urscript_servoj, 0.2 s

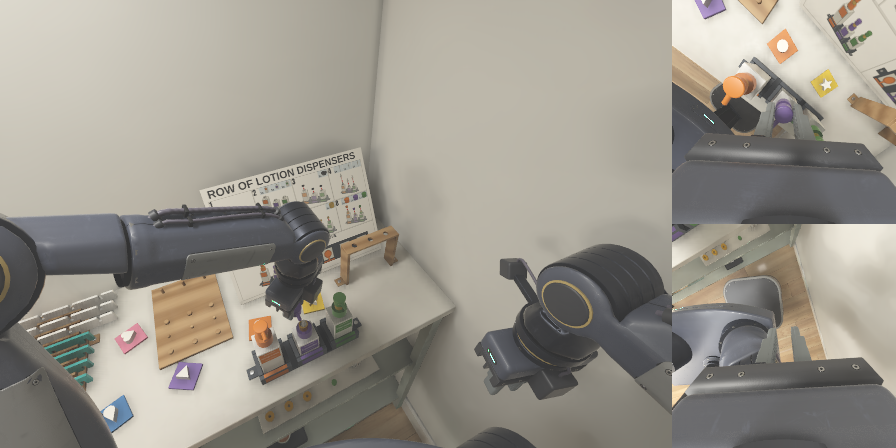R joints -14 -37 -3 132 -21 89 14, 169 -271 240, 0 0 -100, 0 -100 0, 20. L joints -23 33 23 103 -39 68 118, 387 10 163, 9 12 -99, 80 -61 0, 25. Torso joints 529. Base. Camera 52 -16 697, 71 -12 -69, -17 -98 0
servoj([-0.2513, -0.6380, -0.0476, 2.3007, -0.3719, 1.5585, 0.2386]) # right
rq_move(209) # right
servoj([-0.3968, 0.5840, 0.4032, 1.7968, -0.6771, 1.1870, 2.0576]) # left
rq_move(197) # left
set_torso([0.529])
set_base([0.000, 0.000, 0.0000])

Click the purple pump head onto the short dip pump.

servoj([-0.2514, -0.6382, -0.0493, 2.3032, -0.3724, 1.5555, 0.2382]) # right
servoj([-0.4111, 0.6290, 0.4134, 1.8183, -0.6997, 1.1475, 2.1128]) # left
rq_move(222) # left
set_base([0.000, 0.000, -0.0001])
